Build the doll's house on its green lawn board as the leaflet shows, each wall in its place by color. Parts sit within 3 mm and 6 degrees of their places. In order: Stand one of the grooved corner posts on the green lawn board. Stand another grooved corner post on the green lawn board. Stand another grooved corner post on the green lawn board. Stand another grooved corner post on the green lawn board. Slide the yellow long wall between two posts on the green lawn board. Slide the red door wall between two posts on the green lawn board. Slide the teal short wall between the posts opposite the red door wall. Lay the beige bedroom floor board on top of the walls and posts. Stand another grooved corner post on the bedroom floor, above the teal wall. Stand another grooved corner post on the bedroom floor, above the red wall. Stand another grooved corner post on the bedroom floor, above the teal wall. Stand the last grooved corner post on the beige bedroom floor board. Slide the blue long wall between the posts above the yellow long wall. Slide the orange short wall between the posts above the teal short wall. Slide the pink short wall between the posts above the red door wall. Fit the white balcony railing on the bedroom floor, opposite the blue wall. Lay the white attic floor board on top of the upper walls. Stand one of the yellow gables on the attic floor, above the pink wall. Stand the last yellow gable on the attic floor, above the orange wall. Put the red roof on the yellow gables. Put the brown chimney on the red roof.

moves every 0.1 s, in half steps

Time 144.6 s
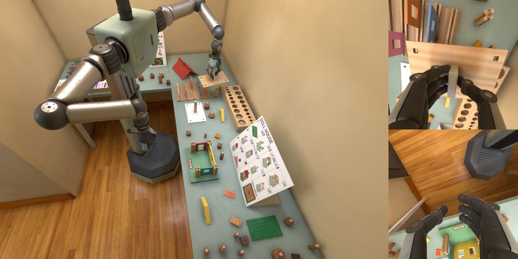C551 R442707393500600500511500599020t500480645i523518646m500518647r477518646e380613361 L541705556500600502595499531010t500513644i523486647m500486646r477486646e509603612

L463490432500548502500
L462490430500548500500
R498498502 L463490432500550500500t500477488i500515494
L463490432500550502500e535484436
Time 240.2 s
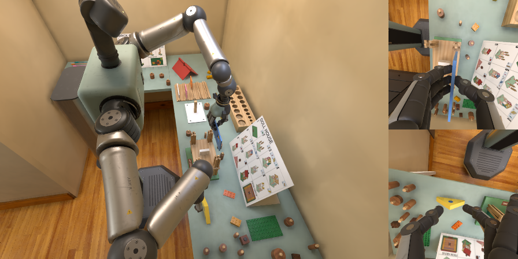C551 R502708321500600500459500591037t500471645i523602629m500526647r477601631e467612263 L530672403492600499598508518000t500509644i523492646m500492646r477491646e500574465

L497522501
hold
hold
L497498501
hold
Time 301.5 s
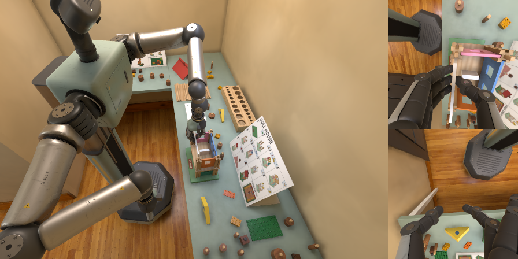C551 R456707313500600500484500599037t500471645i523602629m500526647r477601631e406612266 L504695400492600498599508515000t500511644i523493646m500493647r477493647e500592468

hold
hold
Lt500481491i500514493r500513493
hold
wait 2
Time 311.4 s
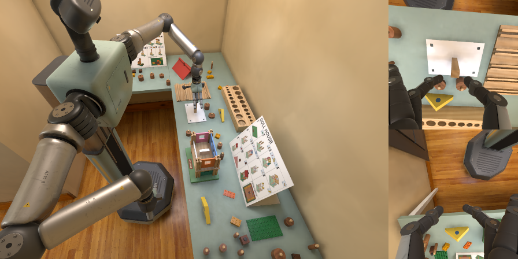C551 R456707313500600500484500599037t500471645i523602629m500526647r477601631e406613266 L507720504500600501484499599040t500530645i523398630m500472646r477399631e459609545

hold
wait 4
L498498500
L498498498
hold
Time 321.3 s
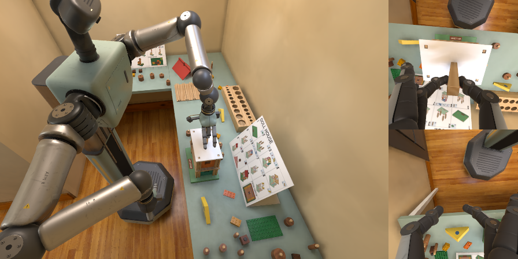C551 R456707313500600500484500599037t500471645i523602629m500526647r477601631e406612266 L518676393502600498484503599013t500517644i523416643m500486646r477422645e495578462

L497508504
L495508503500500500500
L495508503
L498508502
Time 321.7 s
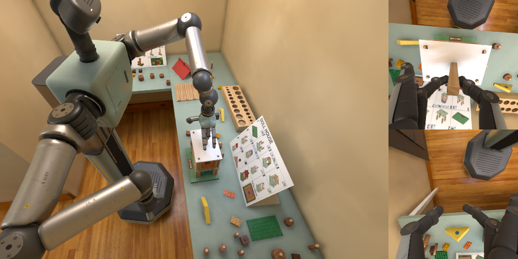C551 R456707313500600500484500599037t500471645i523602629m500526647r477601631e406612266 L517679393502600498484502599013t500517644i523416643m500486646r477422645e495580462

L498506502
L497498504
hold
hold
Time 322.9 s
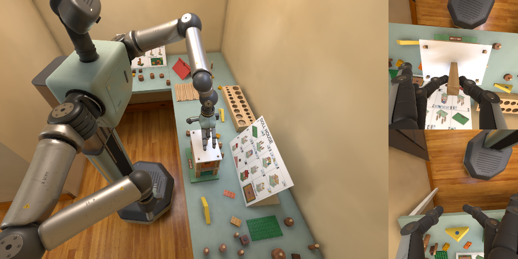C551 R456707313500600500484500599037t500471645i523602629m500526647r477601631e406612266 L517679393502600498484502599018t500519645i523415643m500484647r477422645e496580461

Lt500500499i500501500m500500499
Lt500501500i500498499m500499500r500497499
Lt500505500i500496498m500494500r500493497
Lt500507500i500489492m500493500r500485492
Li500492495m500495500r500485491
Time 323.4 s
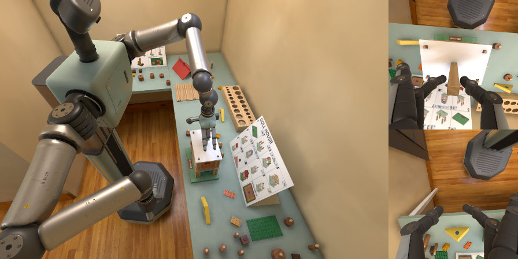C551 R456707313500600500484500599037t500471645i523602629m500526647r477601631e406612266 L518679393502600498484502599028t500524645i523410639m500478646r477411640e496580461

Lt500502500i500489491r500487491
L497480504i500491493r500490492
L497452504i500492493r500493494
L502424512500502500500i500495496
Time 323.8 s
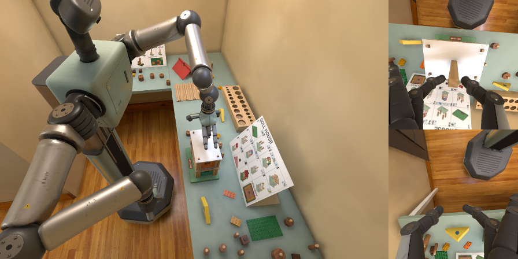C551 R456707313500600500484500599037t500471645i523603629m500526647r477601631e406612266 L518672394502600498484503599030t500525644i523400631m500477646r477399631e495577462

L506408525502506500500r500497498
L516432553502516500500i500497497
L530482586502528500500i500498498e490480561
L539526606502536500500e498500571
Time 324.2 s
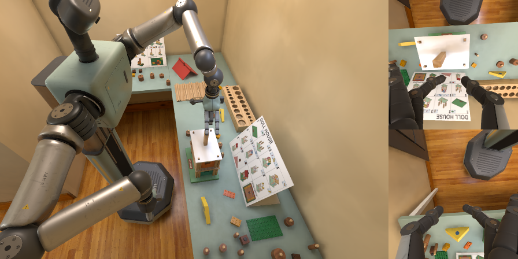C551 R456707313500600500484500599037t500471645i523602629m500526647r477601631e406612266 L523663407502600498500502600030t500525644i523399631m500477646r477397629e491570472

L539546608500538500500e503514567
L537558605502542500500e504522563
L536558601502544500500e501522555
L536556601502546500500i500497497e499522553
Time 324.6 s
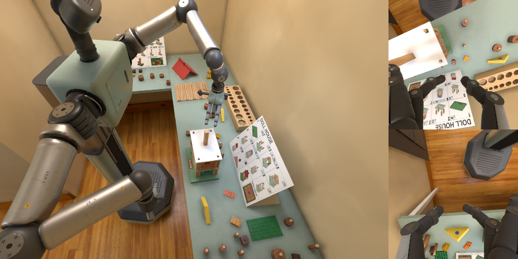C551 R456707313500600500484500599037t500471645i523602629m500526647r477601631e406612266 L531675430501600499531501595030t500525644i523399631m500477646r477397629e491573486

L536556601500548500500e501534555
L536556601500550498500e504556563
L538558603502550498500e505562558
L538556603502550498500e502558551
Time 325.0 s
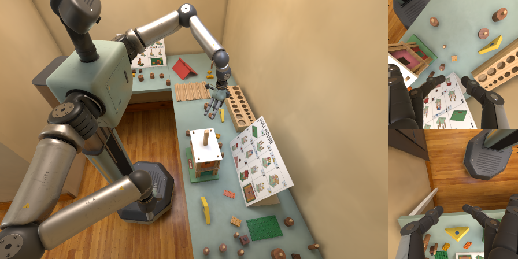C551 R456707313500600500484500599037t500471645i523603629m500526647r477601631e406613266 L540688452501600499564500577030t500525644i523399631m500477646r477397629e492583500

L538556603502550500500e498560548
L538556602500550500500e497558540
L536556599500548498500e497552532
L536556599500546498500e498552524
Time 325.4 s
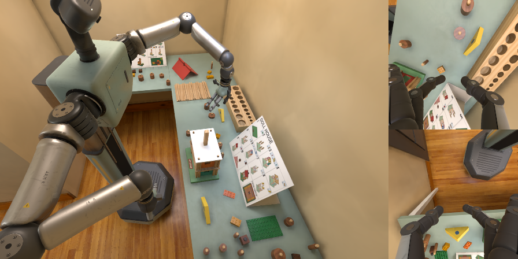C551 R456707313500600500484500599037t500471645i523602629m500526647r477601631e406612266 L548701474500600499587500549030t500525644i523399631m500477646r477397629e491595509

L537558597502544498500e502554512
L534562589502538498500e503554507
L528566574500534498500e507550495
L520566554500528500500e512554488
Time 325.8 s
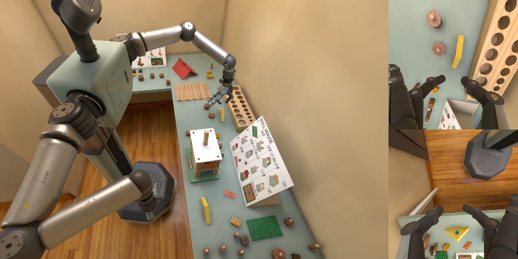C551 R456707313500600500484500599037t500471645i523602629m500526647r477601631e406613266 L554714491500600500597500526030t500525644i523399631m500477646r477397629e491606511

L513562535500522498500e509552485
L504560523500514498500e510548486
L504548511500506498500
L499538506
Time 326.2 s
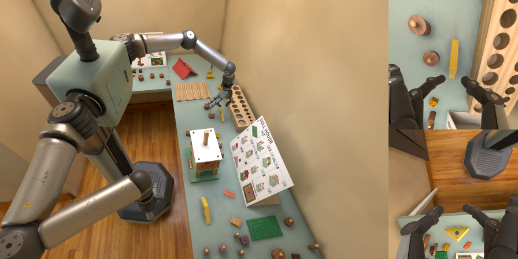C551 R456707313500600500484500599037t500471645i523602629m500526647r477601631e406612266 L557727497500600500599500515030t500525644i523399631m500477646r477397629e492616508

L500526502
L498514502
hold
hold
hold
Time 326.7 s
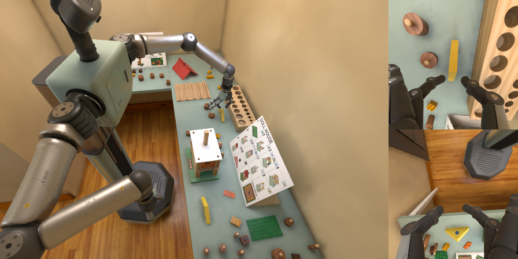C551 R456707313500600500484500599037t500471645i523603629m500526647r477601631e406612266 L557730497500600500599500515030t500525644i523399631m500477646r477397629e493619507

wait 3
L496498497
hold
L498498500
hold
hold
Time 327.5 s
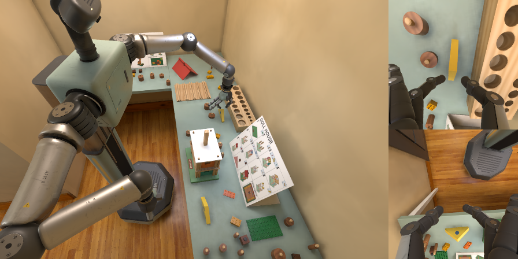C551 R456707313500600500484500599037t500471645i523602629m500526647r477601631e406612266 L557730496500600500599500515030t500525644i523399631m500477646r477397629e493618507

L497518508500504500500t500501500m500499500
L496536513
L494540511500502500500
L497534504500502500500
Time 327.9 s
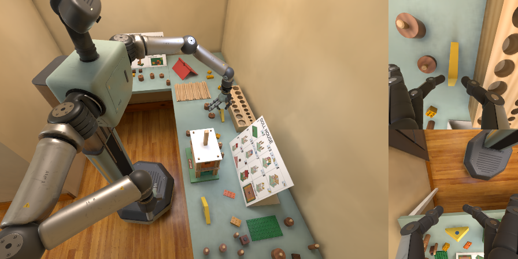C551 R456707313500600500484500599037t500471645i523602629m500526647r477601631e406612266 L556736498500600500599500513032t500525645i523399631m500476646r477397629e493623506

L498526500
L498514500
L498506502
hold
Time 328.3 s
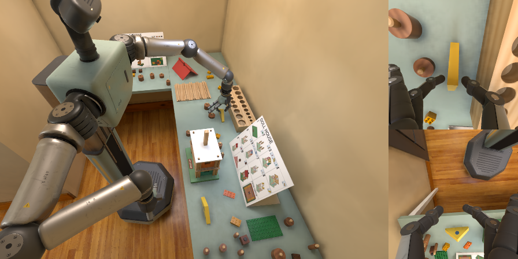C551 R456707313500600500484500599037t500471645i523602629m500526647r477601631e406612266 L556741498500600500599500512032t500525645i523399631m500476646r477397629e493626503

hold
hold
Lt500497500i500498498m500503500
L496498501t500496500m500504500
L495498503m500504500
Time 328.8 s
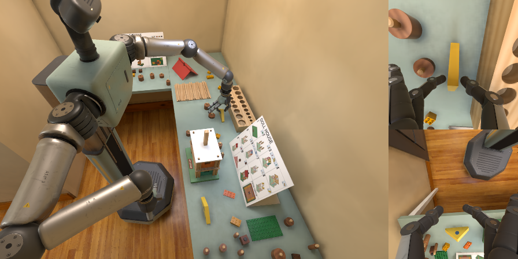C551 R456707313500600500484500599037t500471645i523602629m500526647r477601631e406612266 L556741499500600500599500512027t500523644i523400631m500479646r477397629e493626504

Lt500496500i500498498m500504500
Lt500496500m500504500
Lt500496500m500504500
Lt500496500m500504500
Lt500496500m500505500
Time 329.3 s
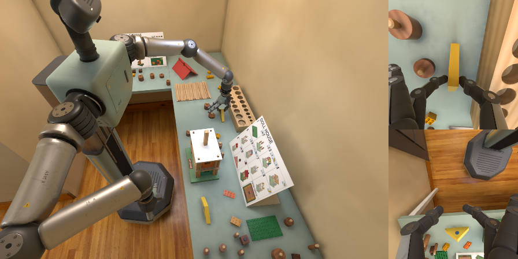C551 R456707313500600500484500599037t500471645i523602629m500526647r477601631e406612266 L556741499500600500599500512019t500519645i523400632m500483647r477397629e493626504

Lt500497499m500506498
Lt500490496i500500499m500517492r500503503
Lt500483492i500503503m500528486r500506505
L498492500t500481491i500505504m500529484r500506505
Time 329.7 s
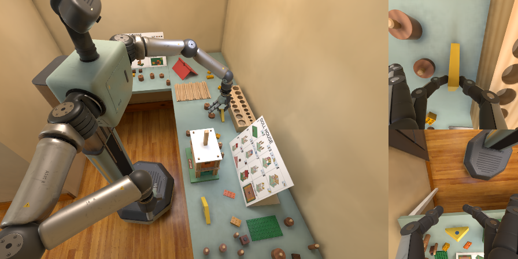C551 R456707313500600500484500599037t500471645i523602629m500526647r477601631e406612266 L556741499500600500599500512014t500517644i523403634m500485646r477401632e493626504

L496466497t500480491i500506504m500529485r500506505
L493438493500504500500i500506504r500506505
L479424468500516500500i500506504r500506505
L465422442500530500500i500507504r500506504
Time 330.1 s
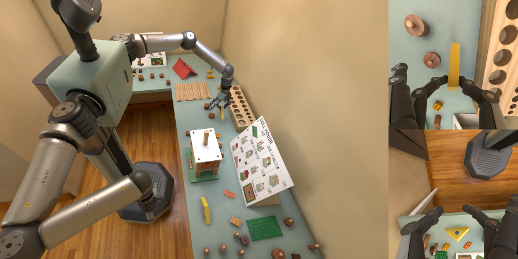C551 R456707313500600500484500599037t500471645i523602629m500526647r477601631e406612266 L554728493500600500600500504014t500516644i523411639m500485646r477408638e492617509

L458428424500538500500
L453432415500542500500i500505503r500503502
L453434413502546500500i500506503r500504503e504448490
L455436418502548502500e508450479
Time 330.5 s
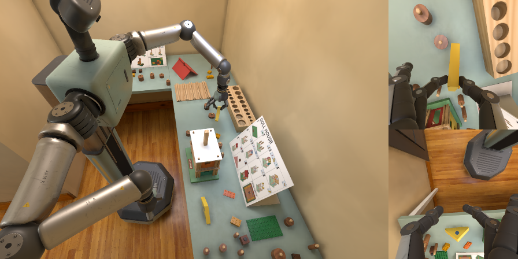C551 R456707313500600500484500599037t500471645i523602629m500526647r477601631e406612266 L545715477501600500597499476014t500516644i523417643m500485646r477412640e491605512

L455438418500548502500r500501501e505456481
L452440419500548502500i500503501r500498499e506460477
L456438422500548502500
L456440420500550502500
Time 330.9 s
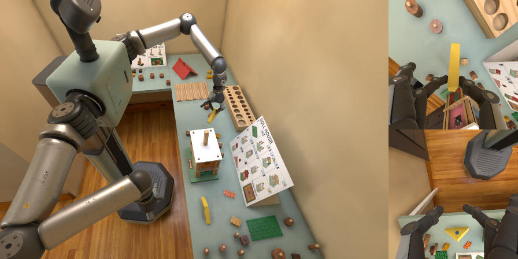C551 R456707313500600500484500599037t500471645i523602629m500526647r477601631e406612266 L535700457500600500579500438014t500516644i523422645m500485646r477412641e492595508

L456440420500550500500
L456440420500548500500
L454438420502548502500
L455438418502548502500e505452442
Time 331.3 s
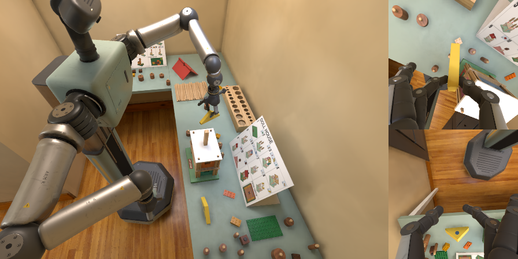C551 R456707313500600500484500599037t500471645i523602629m500526647r477601631e406612266 L527688441500600501554501416014t500516644i523422645m500485646r477411640e493587499

L456440420500542502500
L458442424500538502500
L462450433500532500500
L469460444500526500500
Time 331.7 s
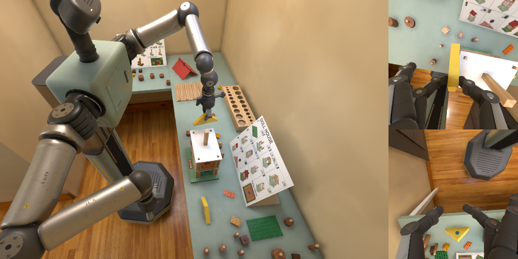C551 R456707313500600500484500599037t500471645i523602629m500526647r477601631e406613266 L518675422500600501525501403014t500516644i523422645m500485646r477411640e493578487

L471472453500520502500
L478486462500514502500
L486498475
L492508489498502500500
